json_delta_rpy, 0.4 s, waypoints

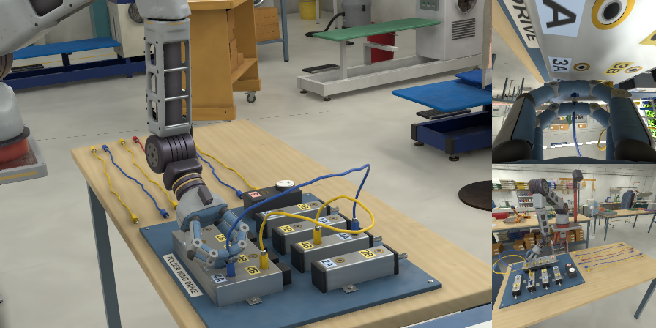R 535 -411 63, 14 -75 -65, 98 18 1, 0, tips 18 -4 131, 18 5 132, -18 7 130, -18 -8 131. Base. Camera 151 -1615 661, 32 89 -31, 93 -36 -7

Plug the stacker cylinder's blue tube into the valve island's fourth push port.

{"arm": {"position": {"x": -1.8, "y": 8.3, "z": 6.7}, "rotation": {"roll": -0.1, "pitch": 0.0, "yaw": 0.0}, "grip": 0.24, "thumb": {"thumb_x": 0.0, "thumb_y": -19.9, "thumb_z": 0.5}, "index": {"index_x": 0.0, "index_y": 19.4, "index_z": -0.5}, "middle": {"middle_x": 0.0, "middle_y": 18.4, "middle_z": -0.3}, "ring": {"ring_x": 0.0, "ring_y": -18.1, "ring_z": -0.3}}, "base": {"forward": 0.0, "left": 0.1, "turn_left": 0.0}}
